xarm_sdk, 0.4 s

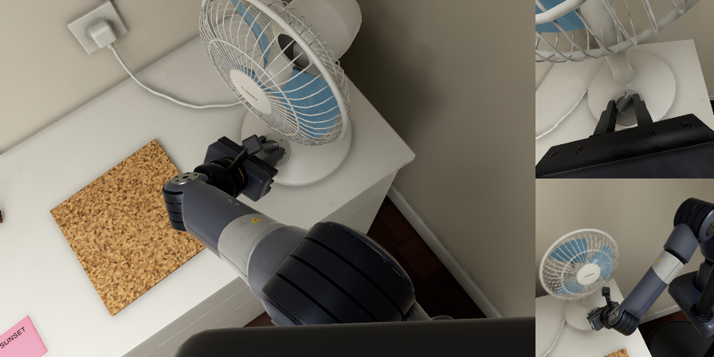R 75 566 56, 72 27 -64, 35 -94 -1, 31. Camera -60 253 821, 12 33 -94, 83 -55 -8
arm.set_servo_cartesian([74.6, 566.1, 56.2, -179.5, -50.4, 20.2])
arm.set_gripper_position(237)

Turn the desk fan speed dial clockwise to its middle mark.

arm.set_servo_cartesian([75.3, 567.3, 55.8, -179.7, -49.1, 5.9])
arm.set_gripper_position(191)
